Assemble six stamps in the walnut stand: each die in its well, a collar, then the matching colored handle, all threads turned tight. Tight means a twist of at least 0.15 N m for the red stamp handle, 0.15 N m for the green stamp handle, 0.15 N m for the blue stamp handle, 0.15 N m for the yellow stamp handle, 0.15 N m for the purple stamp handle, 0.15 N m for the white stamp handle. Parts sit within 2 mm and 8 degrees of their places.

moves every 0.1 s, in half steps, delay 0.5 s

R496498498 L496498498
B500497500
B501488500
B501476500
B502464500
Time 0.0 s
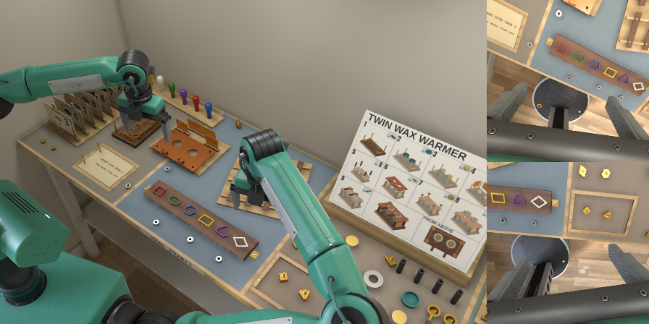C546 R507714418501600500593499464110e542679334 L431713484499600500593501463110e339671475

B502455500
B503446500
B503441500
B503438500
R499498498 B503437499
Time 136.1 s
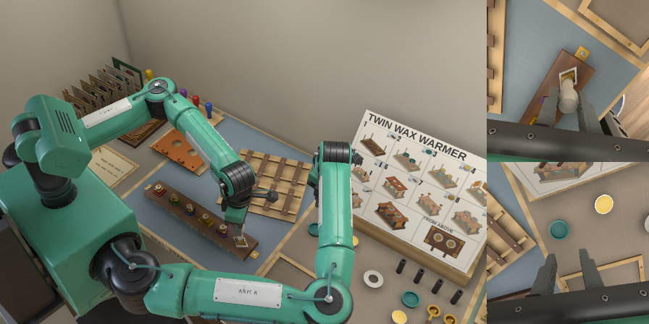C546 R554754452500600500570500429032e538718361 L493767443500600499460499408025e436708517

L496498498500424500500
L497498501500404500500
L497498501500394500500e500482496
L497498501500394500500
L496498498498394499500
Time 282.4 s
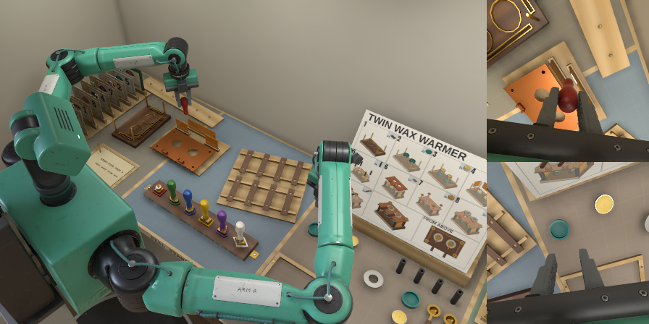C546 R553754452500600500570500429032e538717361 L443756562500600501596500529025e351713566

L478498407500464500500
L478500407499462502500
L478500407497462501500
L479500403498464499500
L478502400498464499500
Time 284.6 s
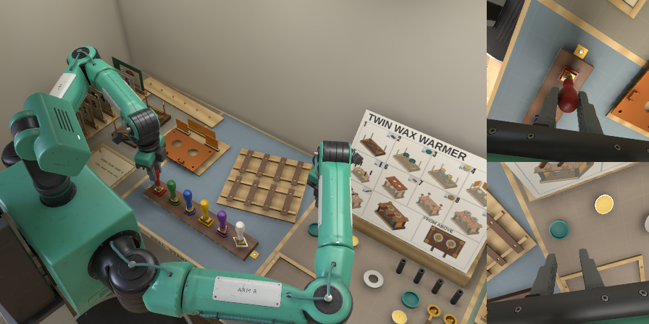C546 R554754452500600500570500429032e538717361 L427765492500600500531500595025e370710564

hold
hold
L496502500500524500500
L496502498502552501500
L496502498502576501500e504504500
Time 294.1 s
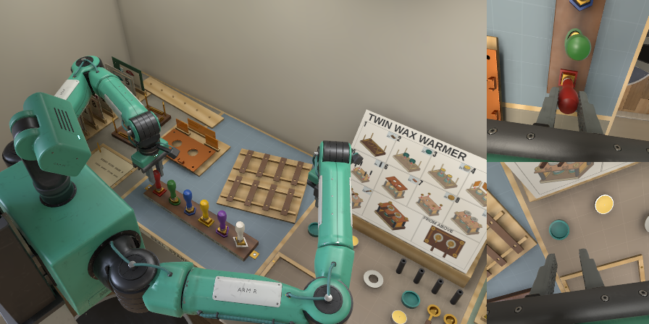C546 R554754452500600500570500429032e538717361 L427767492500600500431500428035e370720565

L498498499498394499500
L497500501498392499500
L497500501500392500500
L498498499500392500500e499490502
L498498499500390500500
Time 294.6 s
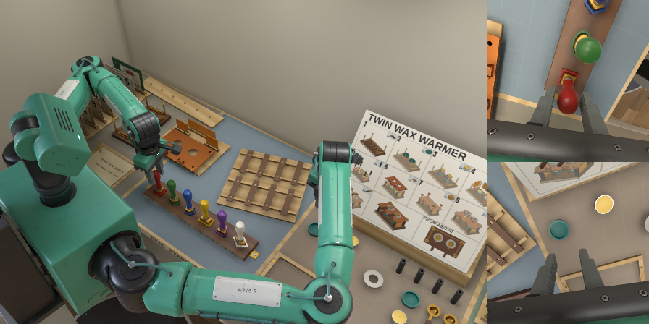C546 R554754452500600500570500429032e538717361 L427767492500600500470500405035e370718564

L498498499498390499500
L498500499498392499500e498494499
L497500501498392499500
L498498499500392500500
L496498498500390500500e500490500
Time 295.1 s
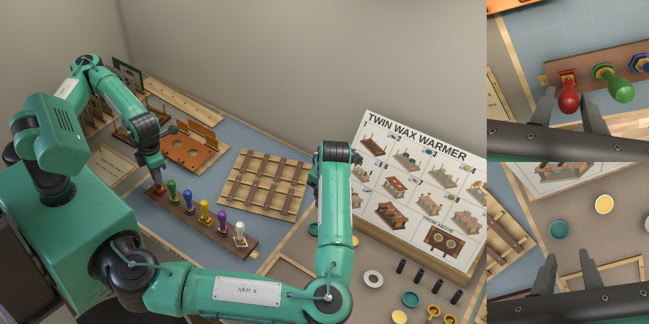C546 R554754452500600500570500429032e538717361 L427767492500600501567500426035e370716564

L496498498500390500500
L497498501498392499500
L498498499498392499500
L498500499498392499500e498492499
L498500499500390500500
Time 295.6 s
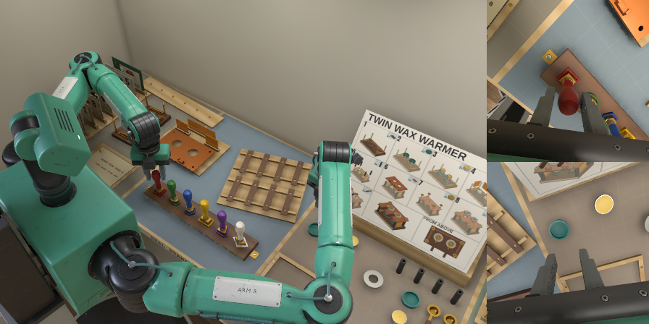C546 R554754452500600500570500429032e538717361 L427767492500600500598500520035e370714564

L497498501500392500500
L498498499500394500500
L496498498500392500500e500490500
L496500498498392499500
L498500499498392499500e496490500
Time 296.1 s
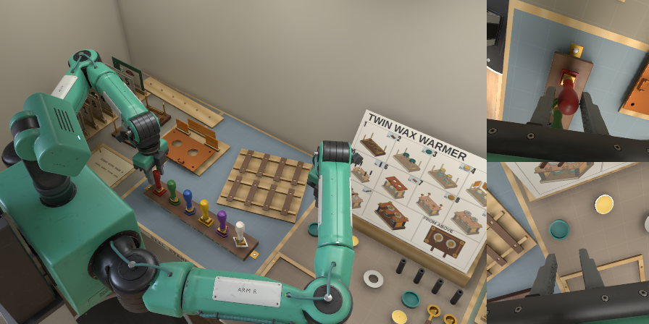C546 R554754452500600500570500429032e538717361 L427767492500600500532500595035e370712564

L497498501500390500500
L497498501500392500500
L498498499498392499500
L498498499498396499500e499490497
L498498499500414500500
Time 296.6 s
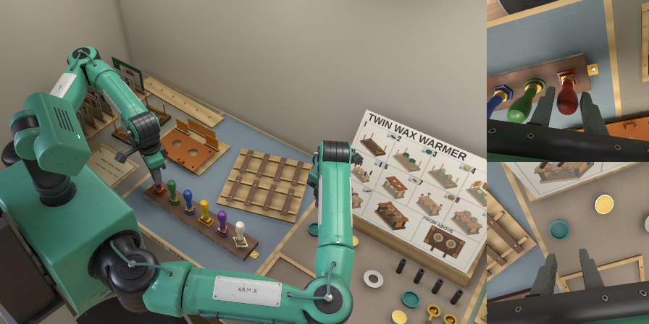C546 R554754452500600500570500429032e538717361 L427767492500600500435500576035e369710564

L498500499500438500500
L498500499500468500500
hold
hold
L497498501500526500480
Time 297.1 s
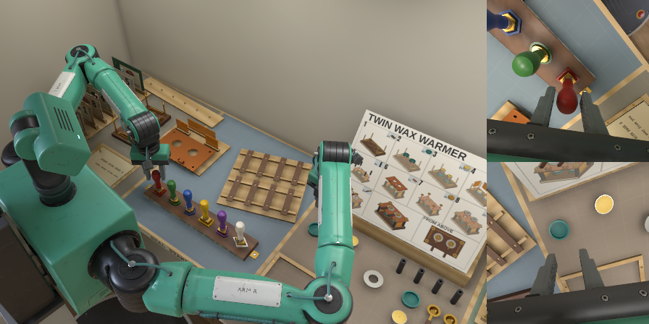C546 R554754452500600500570500429032e538717361 L427767492500600500401500486035e369707564

L497498501500554500500
L498498499500580500500e499508502
L498500499500600500500
L498500499500606500500e499506502
L496498498501608498500
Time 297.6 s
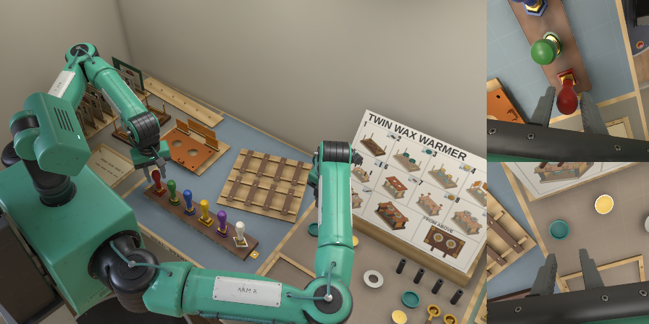C546 R554754452500600500570500429032e538717361 L427767492500600500405500468035e369707564

L496498498501608498500
L498500499500608500500
L498500499500608500500
L496500498500608500500e500504500
L496500498500608500500
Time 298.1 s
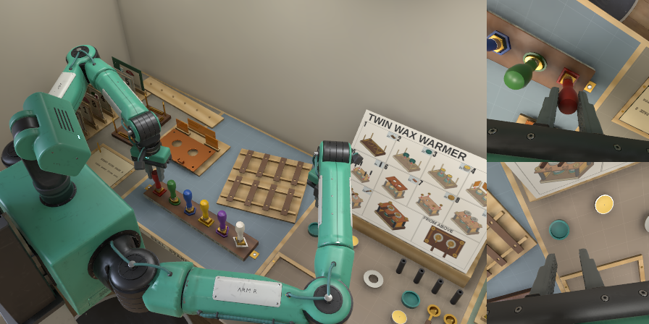C546 R554754452500600500570500429032e538717361 L427767492500600500414500551025e369709564

L496500498500608500500
L496500500500610500500
L496500500500608500500e497506501
L497500501500608500500
L498500499502610501500
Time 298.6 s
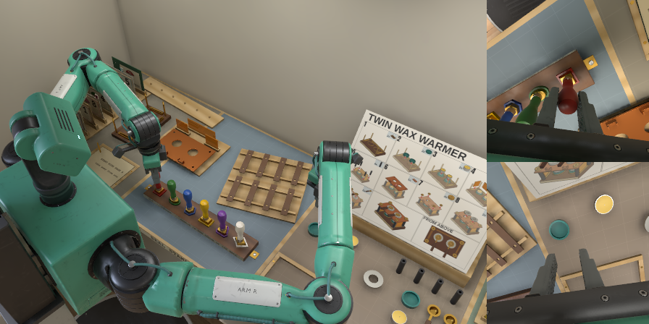C546 R554754452500600500570500429032e538717361 L427767492500600500499500600025e370711564

L498500499502608501500
L497500501500608500500
L497500501500608500500e498504499
L496500500500608500500
L497500501502610501500
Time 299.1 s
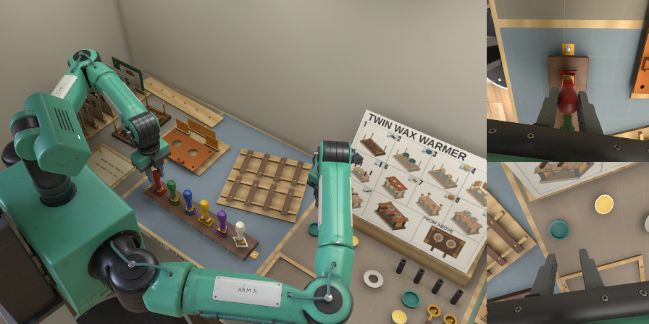C546 R554754452500600500570500429032e538717361 L427767492500600500586500551025e370714564

L497500501502610501500
L497500501502608501500e502508501
L497500501501608498500
L497500501501608498500
L498500499503610499500e503504499
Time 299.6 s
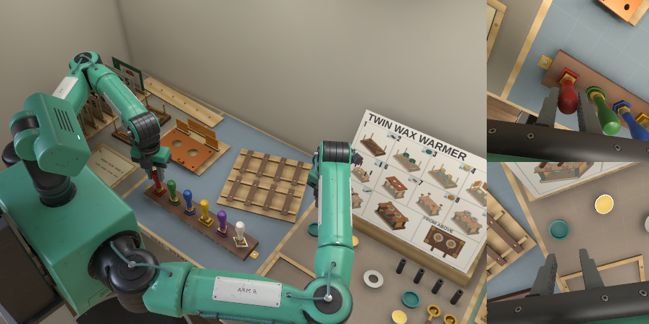C546 R554754452500600500570500429032e538717361 L427767492500600500588500452025e370716564

L498500499502608501500
L498500499502604501500
L496500500501586498500
L496500500501562498510
L498500499500534500500
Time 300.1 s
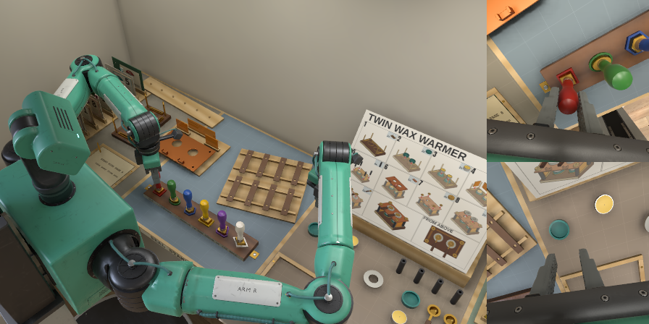C546 R553754452500600500570500429032e538717361 L427768492500600500493500400025e370718565

L498498499500508500500
L498498499500478500500e499494502
L498498499500452500500
L498498499500428500500
L497498501500408500500
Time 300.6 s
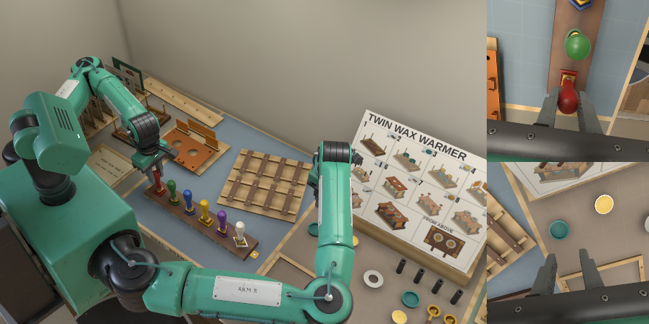C546 R554754452500600500570500429032e538717361 L427768492500600500432500427035e370720565

L497500501500400500500e496494503
L498498499500398500500
L496498498498398499500
L496500498498398499500e495494502
L497500501500398500500
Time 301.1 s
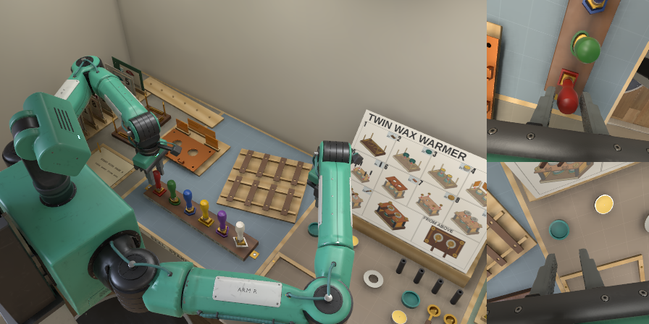C546 R554754452500600500570500429032e538717361 L427768492500600500467500406035e370719564

L498498499500400500500
L498498499498400499500e498496499
L498498499498400499500
L497498501498398499500
L498498499500398500500e500488500
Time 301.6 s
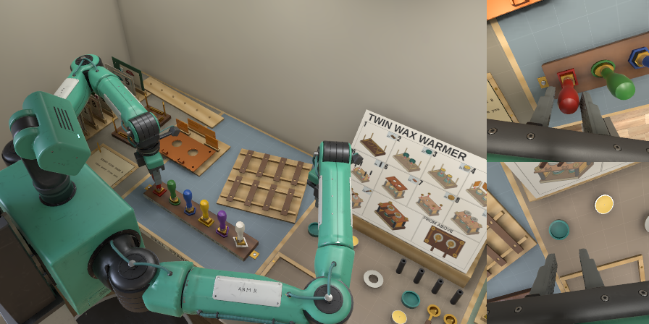C546 R554754452500600500570500429032e538717361 L427768492500600500560500420035e370717564

L498500499500398500500
L498498499500400500500
L497498501498398499500
L497500501498398499500
L496500498500400500500e500488500
